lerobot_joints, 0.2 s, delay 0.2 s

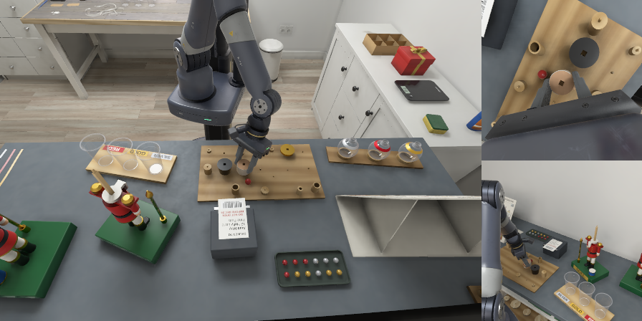R joints -51 39 96 -29 44 99, 392 293 49, 31 -16 -94, -46 -89 0, 43. Torso joints 511. Base. Camera 839 378 667, -59 -13 -79, -25 97 3
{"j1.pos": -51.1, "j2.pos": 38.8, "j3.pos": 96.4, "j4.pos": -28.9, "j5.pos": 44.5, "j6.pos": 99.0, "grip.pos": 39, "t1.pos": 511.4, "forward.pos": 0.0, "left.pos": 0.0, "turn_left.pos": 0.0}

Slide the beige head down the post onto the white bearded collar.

{"j1.pos": -50.4, "j2.pos": 29.8, "j3.pos": 93.1, "j4.pos": -24.2, "j5.pos": 55.4, "j6.pos": 91.5, "grip.pos": 30, "t1.pos": 511.4, "forward.pos": 0.0, "left.pos": 0.0, "turn_left.pos": 0.0}
